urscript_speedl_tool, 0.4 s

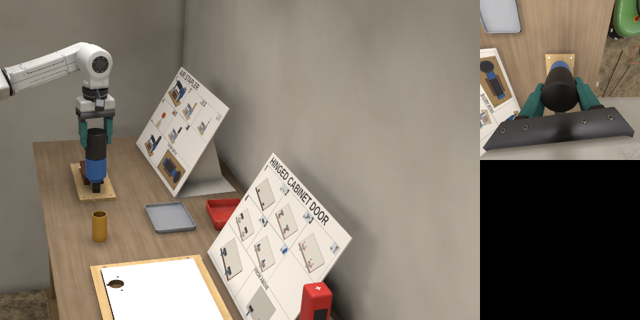R -343 739 1796, 0 100 0, -88 0 -48, 58. Base. Camera 909, 3 39 92, 100 -7 0

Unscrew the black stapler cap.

speedl(in_tool([0.000, 0.000, -0.003, 0.00, 0.00, -2.06]), a=5)
rq_move(124)
set_base([0.000, 0.000, 0.000])
